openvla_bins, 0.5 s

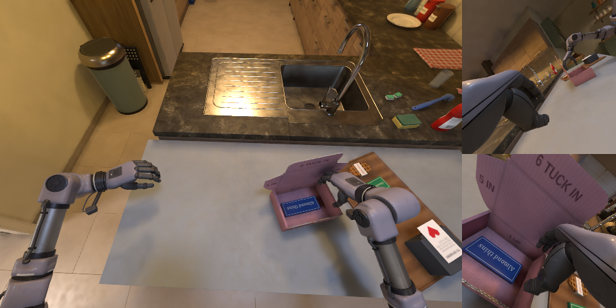R 352 140 667, 0 51 86, -28 -83 49, 72, tips 15 4 125, 24 90 125, 5 91 125, -15 90 122, -37 90 109. L -272 98 651, 61 27 74, -71 60 37, 26, tips 15 -26 125, 22 -67 125, 5 -67 126, -13 -68 122, -32 -68 109. Base. Head 0 58. Camera 1597, 0 -53 -85

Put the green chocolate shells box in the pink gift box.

220 113 143 128 119 116 191 128 128 128 128 128 128 128 128 128 128 128 128 128 128 128 128 128 128 128 128 128 70 128 128 128 128 128 128 128 128 128 128 128 128 128 128 128 128 128 128 128 128
